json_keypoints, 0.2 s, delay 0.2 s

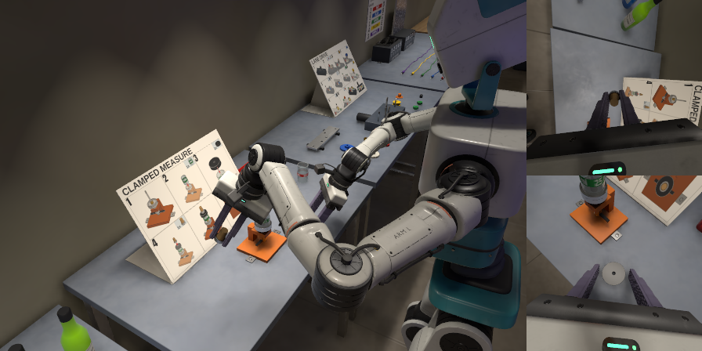R 453 1 25, 42 26 -87, 51 -86 0, 70. L 538 356 213, 46 10 -88, 88 11 47, 24. Base. Camera 64 990 871, 41 -74 -53, -88 -47 -3
{"right": {"points": [402.3, -29.5, 129.5, 429.8, 39.6, 25.2, 476.0, -37.4, 25.0]}, "left": {"points": [482.9, 343.4, 319.0, 557.2, 358.3, 223.4, 518.4, 353.3, 202.7]}, "base": [0.0, 0.0, 0.000]}

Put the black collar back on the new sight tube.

{"right": {"points": [402.3, -29.6, 122.5, 435.4, 30.8, 18.3, 470.8, -28.2, 18.1]}, "left": {"points": [482.8, 343.4, 319.4, 546.6, 356.9, 218.2, 528.8, 354.7, 208.7]}, "base": [-0.3, 0.0, 0.000]}
